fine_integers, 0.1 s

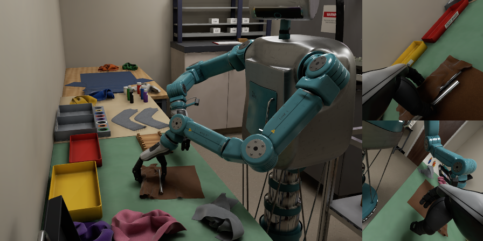R 372 -144 72, 1 4 -100, 15 99 4, 50, tips 15 14 124, 21 79 125, 4 79 125. L 535 -1 21, 1 -1 -100, -98 19 -1, 62, tips 15 -8 124, 21 -85 126, 4 -84 125. Base. Camera 749 1102 589, -27 -91 -31, -96 28 0
37153,-14423,7244,2348,31298,582,4982,1488,1445,12441,2116,7914,12515,427,7940,12521,53494,-127,2088,-19978,24204,-182,6198,1467,-767,12443,2119,-8484,12563,422,-8445,12510,0,0,0

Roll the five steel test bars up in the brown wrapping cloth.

37181,-14425,7215,2350,31301,578,5026,1501,1416,12441,2110,7876,12518,432,7882,12516,53482,-88,1991,-19768,23953,-716,4601,1505,-1505,12446,2116,-8120,12564,425,-8181,12482,2,1,0
